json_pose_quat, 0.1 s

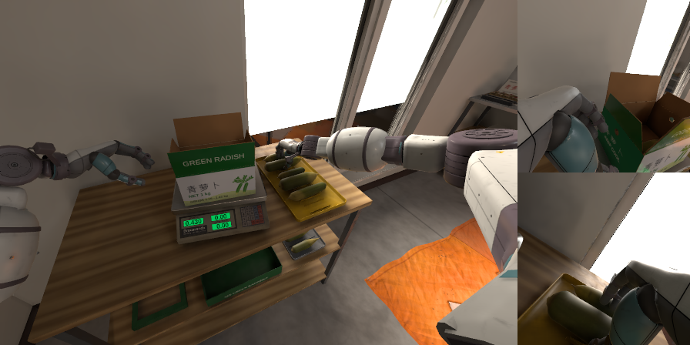R 860 -481 57, 32 -1 -95, 95 -3 32, 58, tips 21 19 153, 30 97 155, 6 97 155. L 729 89 271, -16 -70 -70, -94 33 -11, 57, tips 21 -19 153, 30 -96 155, 6 -96 154. Base. Head -24 39. Camera 159 -35 651, 71 -32 -63, -41 -91 0
{"right": {"position": [0.860, -0.481, 0.057], "rotation": [0.115, 0.710, 0.685, 0.113], "gripper": 0.058, "thumb": [0.021, 0.019, 0.153], "index": [0.030, 0.097, 0.155], "middle": [0.006, 0.097, 0.155]}, "left": {"position": [0.729, 0.089, 0.271], "rotation": [0.282, 0.516, -0.764, 0.265], "gripper": 0.057, "thumb": [0.021, -0.019, 0.153], "index": [0.030, -0.096, 0.155], "middle": [0.006, -0.096, 0.154]}, "base": [0.000, 0.000, 0.000], "head": [-0.420, 0.687]}

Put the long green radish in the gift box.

{"right": {"position": [0.863, -0.481, 0.044], "rotation": [0.117, 0.709, 0.686, 0.113], "middle": [0.006, 0.097, 0.154]}, "left": {"position": [0.729, 0.089, 0.270], "thumb": [0.021, -0.019, 0.154], "index": [0.030, -0.096, 0.154]}, "head": [-0.418, 0.684]}
